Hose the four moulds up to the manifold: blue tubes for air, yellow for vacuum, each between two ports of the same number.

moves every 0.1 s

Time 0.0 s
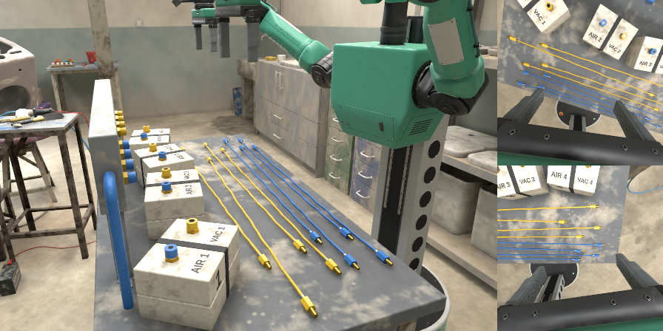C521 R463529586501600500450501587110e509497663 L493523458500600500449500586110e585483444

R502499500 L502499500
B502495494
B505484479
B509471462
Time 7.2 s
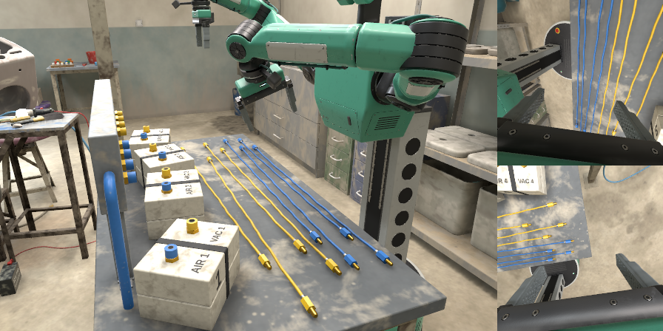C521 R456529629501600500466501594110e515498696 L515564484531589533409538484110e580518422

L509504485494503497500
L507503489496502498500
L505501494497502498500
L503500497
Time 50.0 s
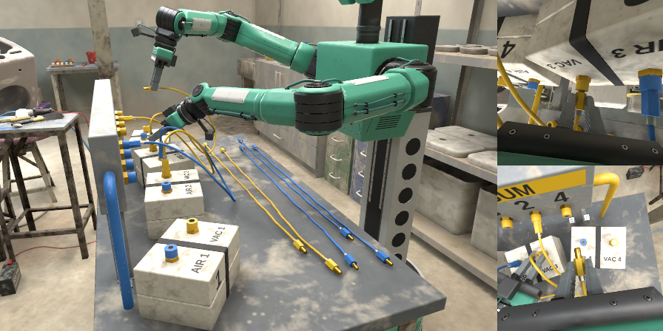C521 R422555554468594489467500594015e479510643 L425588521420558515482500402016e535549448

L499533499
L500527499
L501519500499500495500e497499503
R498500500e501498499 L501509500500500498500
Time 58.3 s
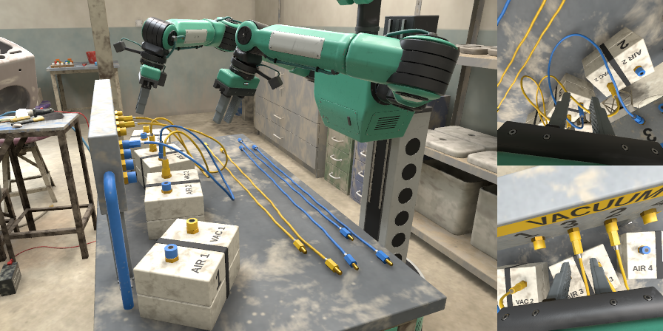C521 R423562513466594493475498597030e481514602 L483564482462592508441482422028e577525421

R535491532501517502500 L525500474494506492500
R530499539502518503500e502480529 L524501474494506492500e517500495
R527503543502518503500e503482530 L524503474494506493500e517500495
R527504545502518502500e503485530 L524504474494506493500
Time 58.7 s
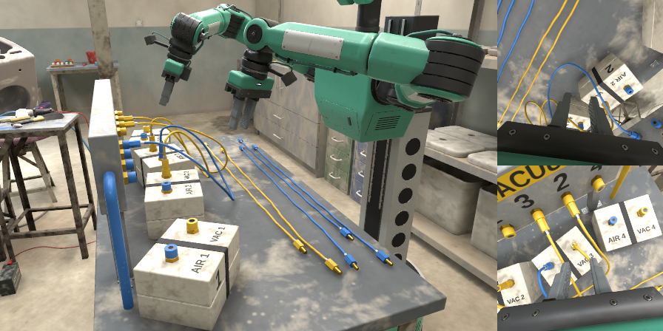C521 R437560528461592505501495600030e482504616 L493565469473596503432483429028e586525418

R527504546501518502500 L524506474493506492500
R526504546501518502500 L524507474493505492500
R525506546502518502500 L523509474494505493500
R523508546502518502500 L523511475494506493500
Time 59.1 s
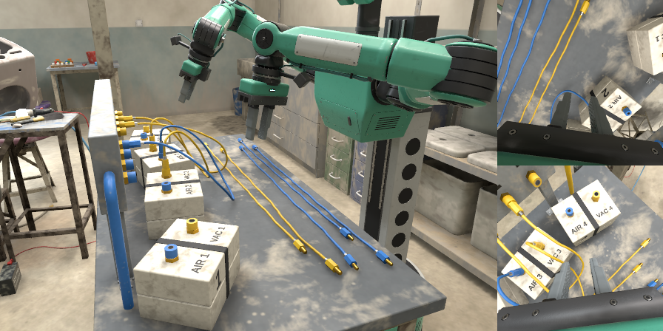C521 R448562548460590517528494596030e484498629 L504569457484599495424484437028e594528416

R521510546502518503500 L523513475494506492500
R518513546502519503500e504496522 L522513476494506492500
R516514546502519502500e503498521 L522514476493506493500e513504498
R514517546502518502500e501502522 L522515476493505493500
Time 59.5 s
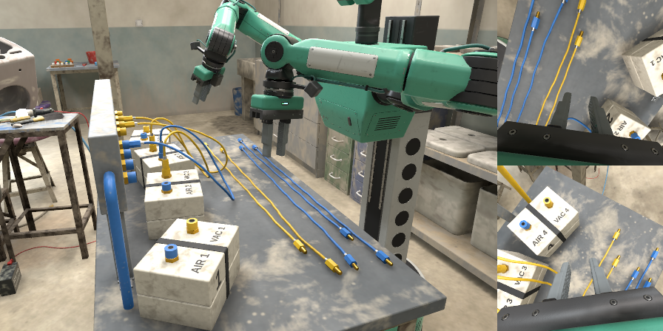C521 R457568567462588530554494584030e485496640 L513576446494599487417488446028e601531414

R511519547502518503500e500504523 L522515476494505493500
R509521547502518503500e500507523 L521516477494506492500
R508522546502518503500e500508523 L520516477494506492500
R507523545501518503500 L517519479494505493500
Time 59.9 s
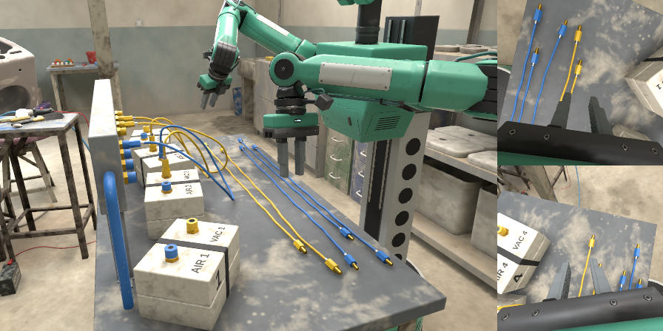C521 R461577587468585542575495566030e486499651 L522583435504598478411493454028e607534413

R506525542501518502500 L514524482494505494500
R501532533502517502500 L508528487495505494500
R495538523502516503500 L503530491496504495500
R491537511501513502500e488518490 L499528495497503496500
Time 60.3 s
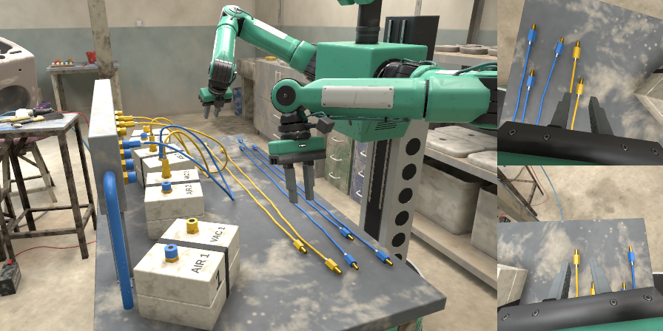C521 R462591602477582552590497544030e484506656 L526595428511595471408498461028e608538412

R491531502501510502500 L498522498497502497500
R493523498500507502500 L499515499
R495515499500504501500 L500510500499501499500
R498507500 L500504501
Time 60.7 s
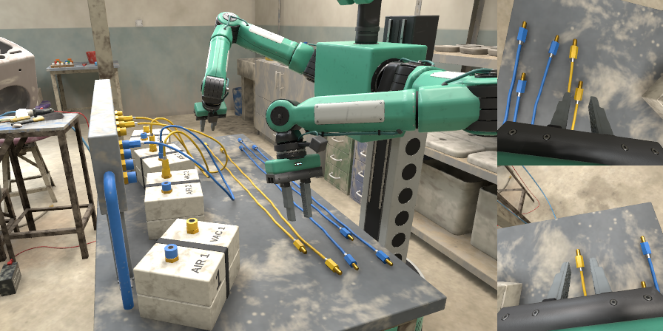C521 R458602602481581555594499534030e480512651 L525603427513594468407500463028e605539412

L500500501
hold
hold
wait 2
R500500500
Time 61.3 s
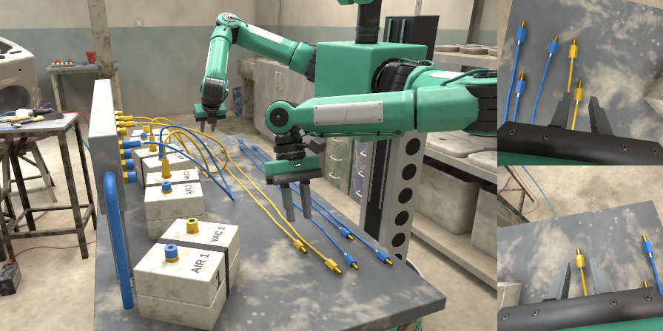C521 R458603602481581555594499534030e479512651 L525604427513594468407500463028e604539412

hold
hold
hold
R499504503 L502504497500500500494
R498510505e496514505 L503510492
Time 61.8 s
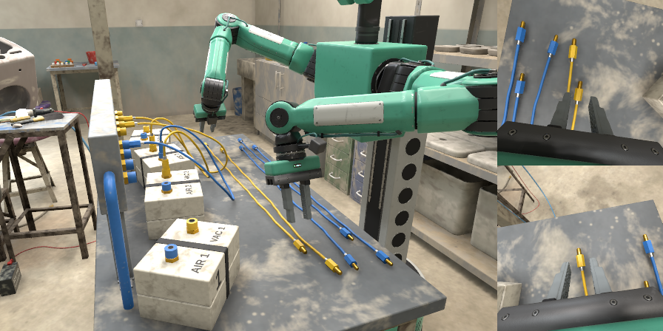C521 R458604602481581555594499534030e479513651 L525605426513594468407500463022e605539412

R498513507e495521509 L504515488500500501500
R497514508e496518508 L505518486
R497514507499499500500e497512503 L505521487
R498515506e497510502 L504522490
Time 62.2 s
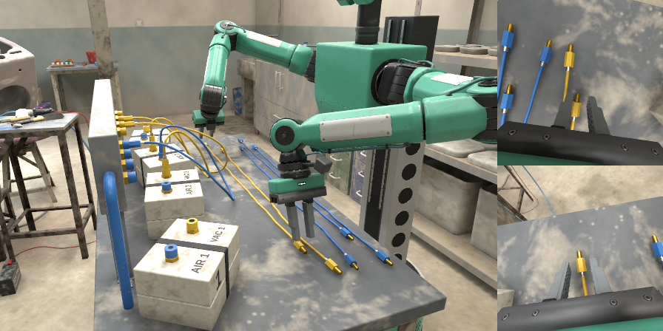C521 R456610604481582555594499534030e478520654 L527613420513594468407500463022e608542412

R498516504e496517503 L502519495
R499516503e495523503 L501514499
R500513502e496518501 L500509500
R501510502 L501505501500500500516
